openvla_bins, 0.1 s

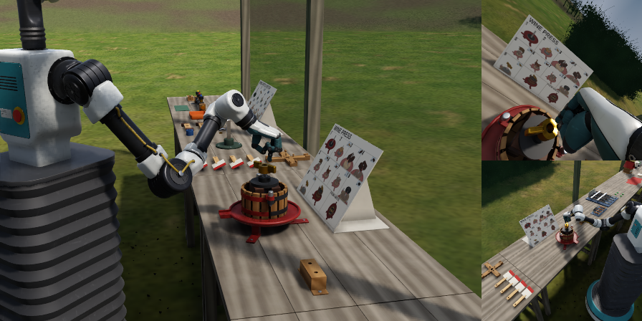R 93 -7 1657, 12 95 29, 98 -16 13, 0, tips 21 44 80, 17 47 124, 6 44 75, -10 40 66, -22 39 59. Base. Camera 684, -1 -96 -28

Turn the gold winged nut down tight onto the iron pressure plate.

132 130 127 130 130 120 0 128 128 128 128 128 128 128 128 128 128 128 128 128 128 128 128 128 128
